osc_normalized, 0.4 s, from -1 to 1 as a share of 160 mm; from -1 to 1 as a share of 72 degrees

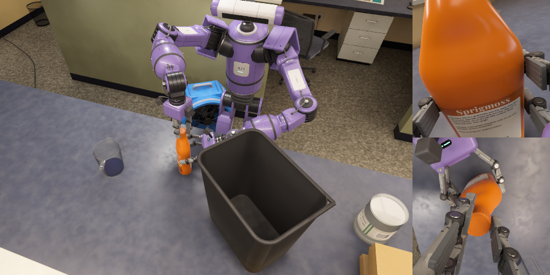R 642 -115 255, 1 1 -100, 97 -23 0, 28. L 639 -119 110, 41 -88 -26, -91 -42 0, 97. Camera 1402 259 1124, -64 -22 -73, -32 95 0

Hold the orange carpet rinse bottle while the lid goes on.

[-0.015, -0.018, -0.003, -0.005, -0.001, -0.526, 0.99, 0.000, 0.000, 0.000, 0.000, 0.000, 0.000, -0.36]
